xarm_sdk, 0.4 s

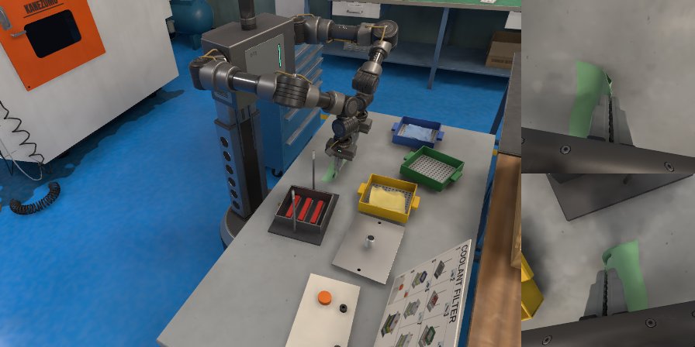R 512 -11 76, -9 -3 -100, -95 -28 10, 2. L 456 179 76, -10 -2 -100, 96 28 -10, 2. Base. Camera 1186 -976 1041, -59 49 -64, 69 71 -9
right.set_servo_cartesian([512.0, -10.6, 75.8, 174.5, 0.1, -73.5])
right.set_gripper_position(17)
left.set_servo_cartesian([455.5, 179.3, 75.7, -174.3, -0.2, 106.1])
left.set_gripper_position(15)
base.move(0.0, 0.0, 0.0)

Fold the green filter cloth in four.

right.set_servo_cartesian([532.4, -4.4, 55.0, 172.5, -0.2, -73.5])
right.set_gripper_position(0)
left.set_servo_cartesian([476.1, 185.7, 54.7, -172.2, -0.1, 106.1])
left.set_gripper_position(0)
